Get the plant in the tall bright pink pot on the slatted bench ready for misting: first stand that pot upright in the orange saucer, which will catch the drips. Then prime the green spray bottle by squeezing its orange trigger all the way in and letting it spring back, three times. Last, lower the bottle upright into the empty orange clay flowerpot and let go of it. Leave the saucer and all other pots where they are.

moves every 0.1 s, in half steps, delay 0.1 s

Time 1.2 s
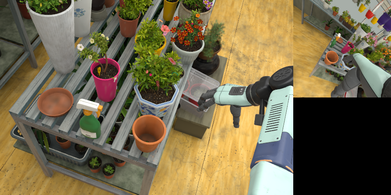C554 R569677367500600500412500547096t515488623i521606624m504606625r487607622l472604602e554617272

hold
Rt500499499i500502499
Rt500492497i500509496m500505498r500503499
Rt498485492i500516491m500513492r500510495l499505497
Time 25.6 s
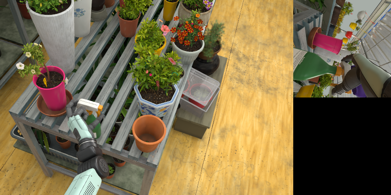C554 R466718391529517594410472533094t516493624i524602626m507603625r491540561l478540555e463656259

Rt499507501i500493501m500494501r499501504l500499504
R500498500501500502500t499510501i500491501
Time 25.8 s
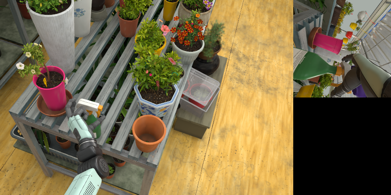C554 R466718391529518594410473533096t516488623i524606624m507609625r491540563l478540556e463656259

R498498501t499509501m500494500
Rt500505500i500495500m500496500r500500501
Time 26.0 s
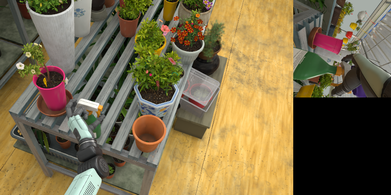C554 R466718391529517594410472533091t515494624i524599625m507604626r490540565l478539559e463656259

Rt500501500i500501500m500496500
R497500500m500495500
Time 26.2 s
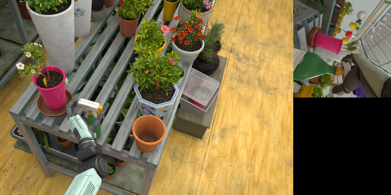C554 R465717392529517594410472533086t515497624i524597625m507601625r490540566l478539559e463656259

R497500500500500503500m500495500
R496500501501500504500m500495500
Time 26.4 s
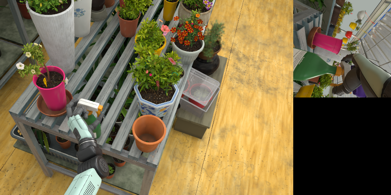C554 R465717392529517594410472533086t515496624i524598625m507598625r490540566l478539559e463656259

R494500502t500503500i500499500m499500500
R493500501502500506500t501517501i499492501m500494500r500500499l501500499
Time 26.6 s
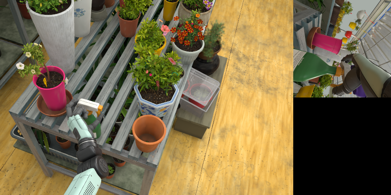C554 R465717392529517594410470533086t515496624i524598625m507596625r490540566l478539559e463656259

R491500502t502532500i499485501m500488499r500500497l501500497
R493500501502500506500t503541497i499481501m500481498
